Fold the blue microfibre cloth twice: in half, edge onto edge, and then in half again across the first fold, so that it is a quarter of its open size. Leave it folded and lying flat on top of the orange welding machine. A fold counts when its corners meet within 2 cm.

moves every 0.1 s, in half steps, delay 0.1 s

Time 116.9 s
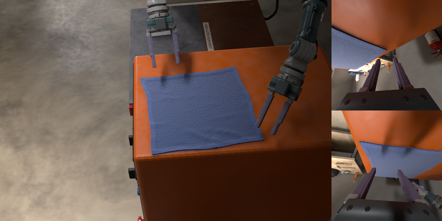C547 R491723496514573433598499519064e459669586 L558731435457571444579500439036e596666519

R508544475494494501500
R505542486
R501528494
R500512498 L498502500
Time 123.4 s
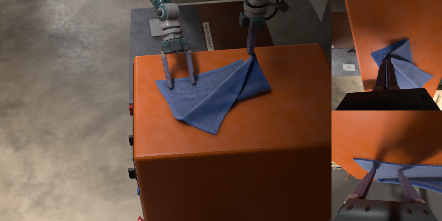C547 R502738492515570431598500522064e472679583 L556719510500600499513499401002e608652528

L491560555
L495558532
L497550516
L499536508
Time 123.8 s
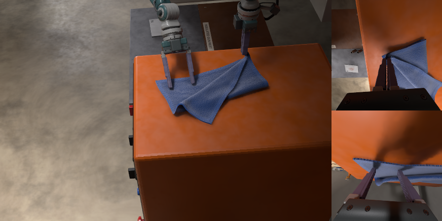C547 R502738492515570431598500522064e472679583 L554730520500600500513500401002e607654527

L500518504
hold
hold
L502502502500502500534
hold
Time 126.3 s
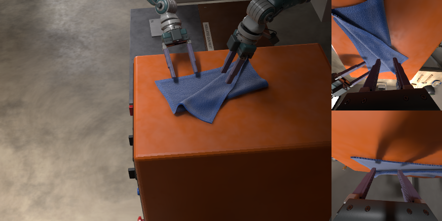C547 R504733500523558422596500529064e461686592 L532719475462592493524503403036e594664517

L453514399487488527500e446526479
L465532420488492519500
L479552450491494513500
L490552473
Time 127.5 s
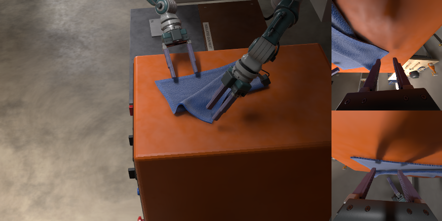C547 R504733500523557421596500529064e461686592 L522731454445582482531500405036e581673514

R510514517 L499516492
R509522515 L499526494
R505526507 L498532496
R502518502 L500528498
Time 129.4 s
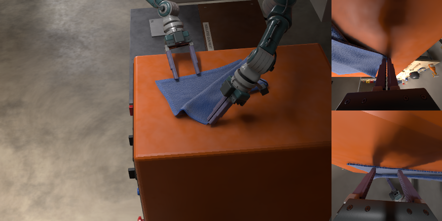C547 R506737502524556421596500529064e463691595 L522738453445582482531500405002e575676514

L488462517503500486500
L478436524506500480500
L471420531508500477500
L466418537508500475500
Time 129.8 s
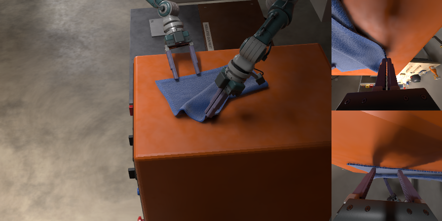C547 R506737502524556421596500529064e463691595 L518728457455588484531499405002e576670512

L460424544506498474500
L455434552506498474500
L450450560508500475500e441466490
L445476567508500475500
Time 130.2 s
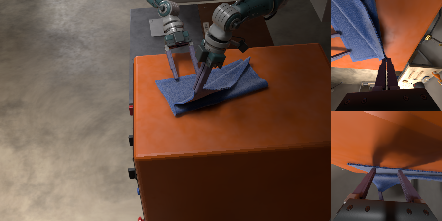C547 R506737502524556421596500529064e463690595 L510712466473595488532497405002e566662509

L445498569506500476500
L452512564506500480500
L463514549505500484500
L473514536505500488500
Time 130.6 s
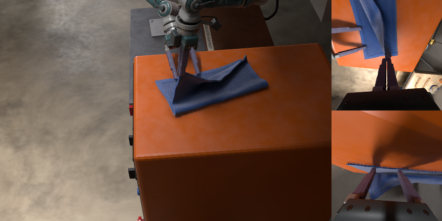C547 R506737502524556421596500529064e463690595 L499712480489599492531496405002e553661510

L482510522503500492500
hold
hold
L500500500
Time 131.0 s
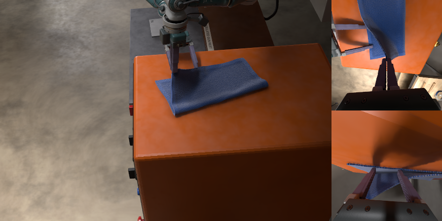C547 R506737502524556421596500529064e463690595 L496713484494600494531496405002e549662511

hold
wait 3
L490510517
L481522534
L471542552
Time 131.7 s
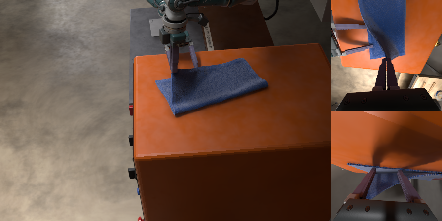C547 R506737502524556421596500529064e463690595 L495714485493600494531496405002e549662511

L464560563502500500500
L471568552
L483568533
L493556515
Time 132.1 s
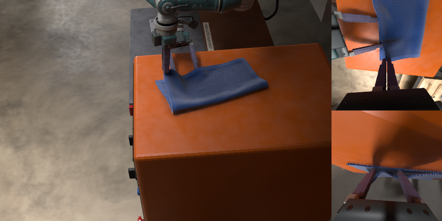C547 R506737502524556421596500529064e463690595 L488727497494600494531496405002e546670514

L495542508
L498522502
hold
hold
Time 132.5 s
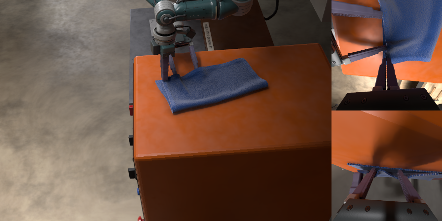C547 R506737502524556421596500529064e463690595 L487734498493600494531497405002e545673515

hold
L500500504500500500538e500492496
L499500508
L499500510
R500506504 L497500510
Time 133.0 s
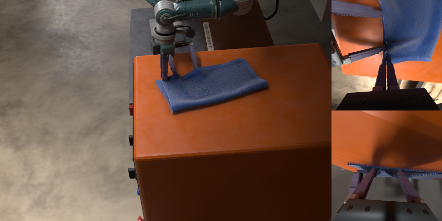C547 R506737502524556421596500529064e462691595 L487734499493600494531496405002e545672514

R497496514 L497500512
R491486529e471490513 L497498512
R479482554502500500500e452492536 L497480506
R465484571 L498460500500498500500
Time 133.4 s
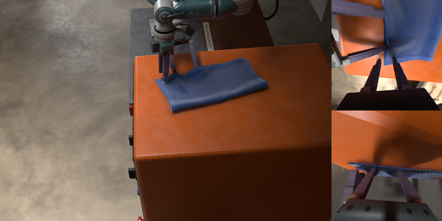C547 R505735507523557421596500529064e457690599 L487734501494600494531496405040e545671514

R438482556504500500500 L503444488498486502500
R413476526508500501500 L506444480494474503500
R401472509510498503500 L506456474491460505500
R399474507514498505500 L506476476489448507500
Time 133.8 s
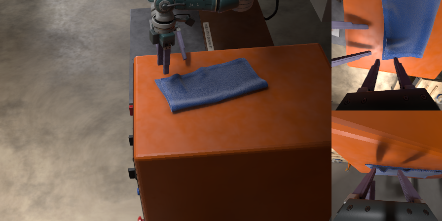C547 R490731516523560424596500529064e444681607 L487722498492599490544494410040e547667513

R401476505516500505500 L506488474487444507500
R401474503516500505500 L507492472487444507500
R401474505516500503500 L507496472487444507500
R405474503516502503500 L507498472487444507500
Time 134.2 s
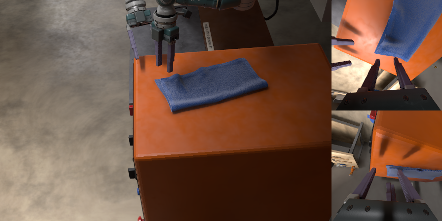C547 R469725518521569431596501529064e437663608 L489720493494597478577491436040e547667512

R415478502514502503500 L507502472489444509500
R431482504512500503500 L509506473487442509500
R451486503 L506510474487444507500
R466490503506500501500 L504514476487444507500
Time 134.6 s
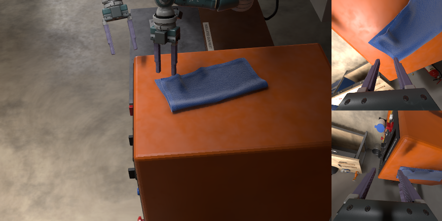C547 R452721518519575437596500529064e436659609 L490720487499595468596492474040e545669514

R482496500 L506518480487444507500
L505520484487446509500
L503520488489452507500
L501520492491460505500
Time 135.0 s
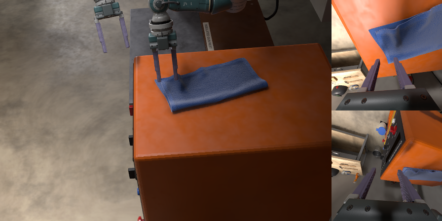C547 R449720518519577438596499529064e436659609 L491724483509592461599497515040e540671516

L500524496494474503500e485504509
L500526498498488504500
L500518500
L500506500500500500500
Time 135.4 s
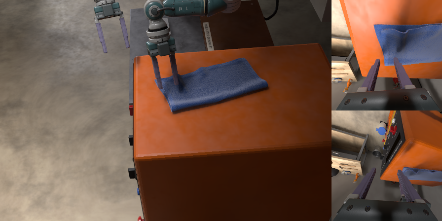C547 R449720518519577438596500529064e436659609 L491729482513591460595500532040e538673518

hold
hold
L500510502500500496492
L500522502501500494500
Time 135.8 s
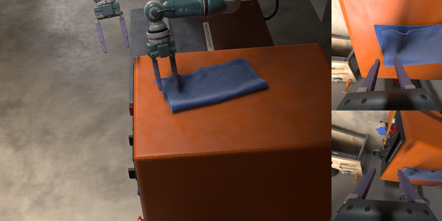C547 R449720518519577438596500528064e436659609 L491730482514591460595500532040e537673518

L500532502503500492500
L500536502503500492500
L498532502
L500524502
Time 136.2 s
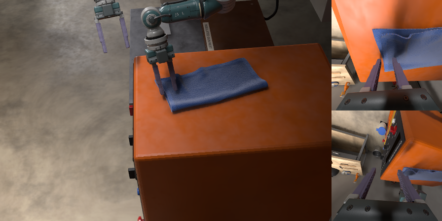C547 R449720518519577438596500528064e436659609 L491736482518590462595494532032e533674521

L500512500
L500506500
hold
hold
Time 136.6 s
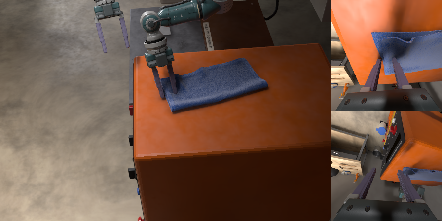C547 R449720518519577438596500528064e436659609 L491738482519590461595494532032e532676522

L500506500500502500490
L500506500500502500490
L500506502500500502490
hold
hold
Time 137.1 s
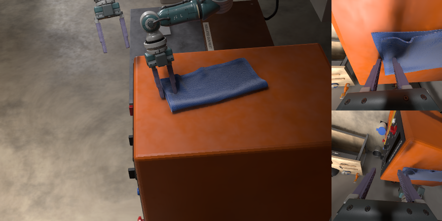C547 R449720518519577438596500528064e436659609 L491738482519590461595494531032e532676522

L500506500502500502490
L500506500502500502490
L500506502500500500490
L500506502500500500500
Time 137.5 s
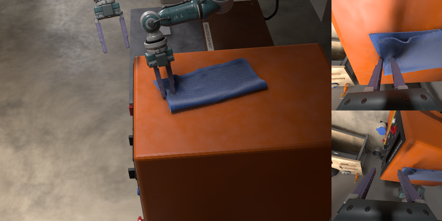C547 R449720518519577438596500528064e436659609 L491738482519590461595494531022e532676522

L500506502502500502491
L500506502502500502493
L500506502500500502495
hold
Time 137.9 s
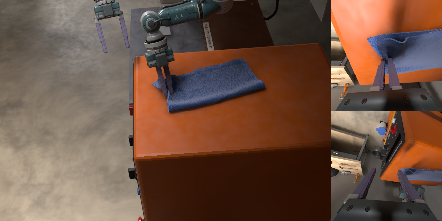C547 R449720518519577438596500528064e436659609 L491738482519590461595494532006e532676522

hold
L500508502502500500500
hold
L500506502
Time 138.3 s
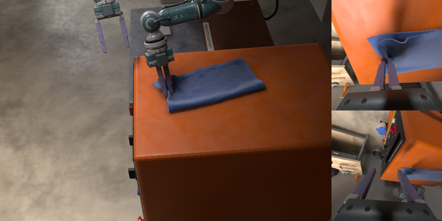C547 R449720518519577438596500528064e436659609 L491738482519590461595494532006e532676522

hold
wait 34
L502490502
L504470502502502504500
L506450503503504514500
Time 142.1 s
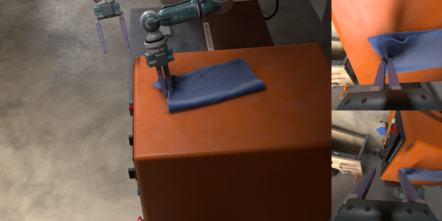C547 R449720518519577438596500528064e436659609 L491736483518590461595494531006e534675521

L510438503502504526490
L516436503503506532500
L522442506505508535500
L527446509505508535500e599486477
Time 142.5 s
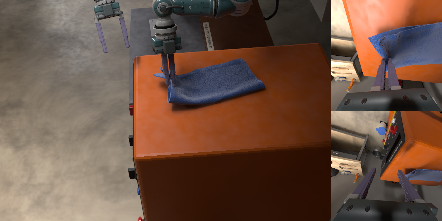C547 R449720518519577438596499529064e436659609 L493725483502592462596509528005e547673514

L531450509503506534500
L537456512503506534500
L545462512505508537500
L551468513505508537500
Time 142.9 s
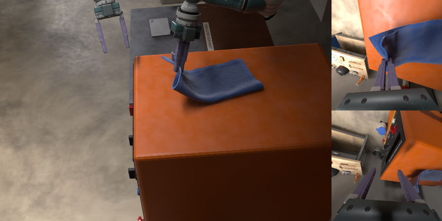C547 R449720518519577438596499529064e436659609 L501713486473590465590536523005e575670512

L553476515503508534500
L557488517503508534500
L559494518505508535500
L556500519505508535500
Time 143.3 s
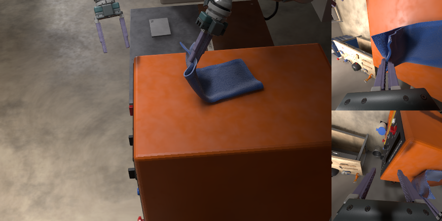C547 R449720518519577439596499529064e436659609 L514709489449581470580557519005e601660521

L556504519505508535500
L547504514503506530500
L533504507500504522500e521468532
L528506505500504518500e521494528
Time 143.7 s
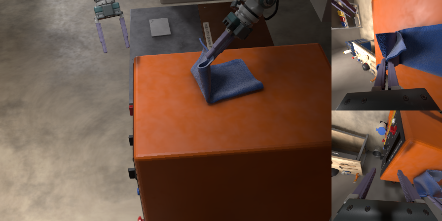C547 R449720518519577438596499529064e436659609 L524710493432568475566573517005e611646532

L530506505500504518500
L538508506500502516500
L543512512501502514500
L539514516501504510500
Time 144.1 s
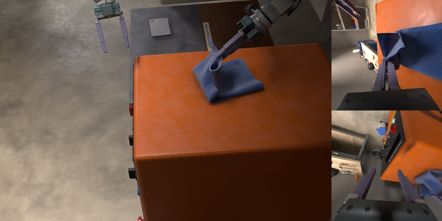C547 R449720518519577438596499529064e436659609 L532712494423560476557580517004e617650540

L531512513
L517508508
hold
hold
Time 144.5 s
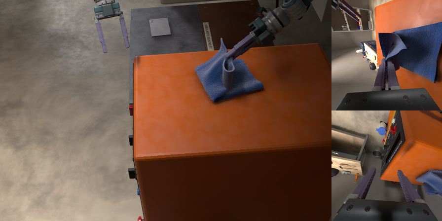C547 R449720518519577438596500528064e436659609 L538714496421557477555582516004e619653544

hold
hold
hold
hold
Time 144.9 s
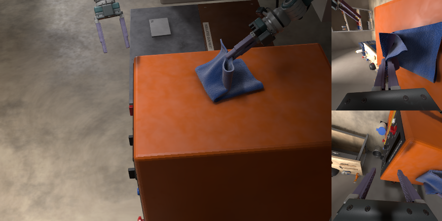C547 R449720518519577438596500529064e436659609 L538714496421557477555582516004e619653544

hold
hold
hold
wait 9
L513506511
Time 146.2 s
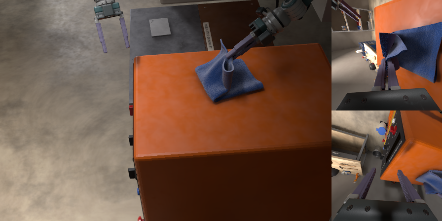C547 R449720518519577438596500528064e436659609 L537714496421557478555582516004e619653544

L526516525
L541534536
L546552541500500500500
L538560526
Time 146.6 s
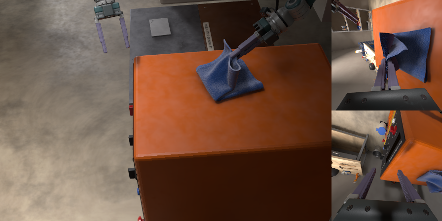C547 R449720518519577439596499528064e436659609 L544719502421557477555582516004e622656553

L524560506
R500500500 L515550493
L509534491
L505518492
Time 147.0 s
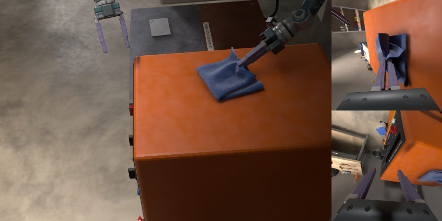C547 R449720518519577438596500529064e436659609 L549731503421557477555582516004e622664553

hold
hold
hold
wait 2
L500500500500500500519
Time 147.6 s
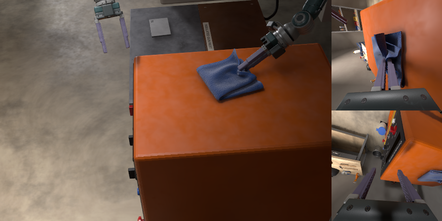C547 R449720518519577438596500528064e436659609 L549732502422558477555582516004e621664552

hold
hold
hold
hold
hold
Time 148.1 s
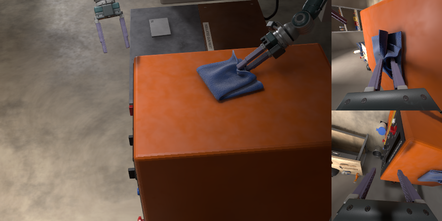C547 R449720518519577438596500528064e436659609 L549732502422558477555582516023e621664552

hold
hold
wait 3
L498492498497500512522
L496486498494500522500e498554540
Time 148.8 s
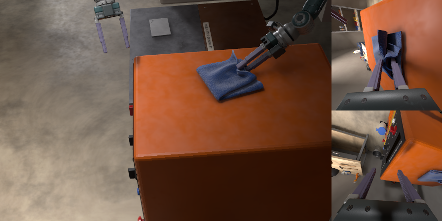C547 R449720518519577438596500528064e436659609 L549732502421557477555582516023e621666554

Re500492498 L494486499494500526500e494564546
L494486499494500524500e488558537
L498490500496500518500
L500496502497500512500
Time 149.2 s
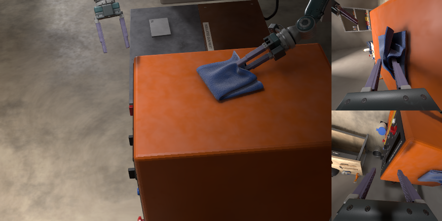C547 R449720518519577438596500528064e436658609 L548729502412541475539591512039e620677562

hold
L500500500500500502500
hold
hold
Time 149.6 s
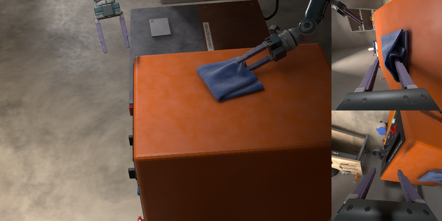C547 R449720518519577438596500529064e436658609 L548728502411537474536593511045e619679562

L499500506
L497502512
L497502516
L496500518
